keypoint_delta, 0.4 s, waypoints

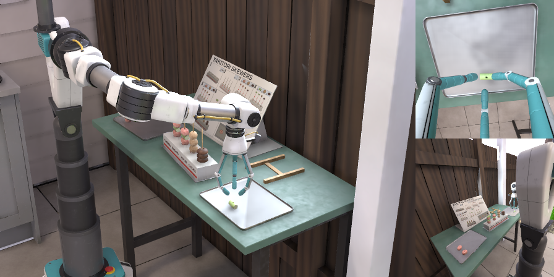R 72 1091 1803, -1 100 0, -6 0 -100, 33, tips 0 -23 199, 20 11 200, -20 11 200. Base. Camera 1156, -1 45 89, 100 1 0

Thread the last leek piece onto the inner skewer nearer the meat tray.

R500549498502500497503501506t500500500i500499500m500500500 B500500500
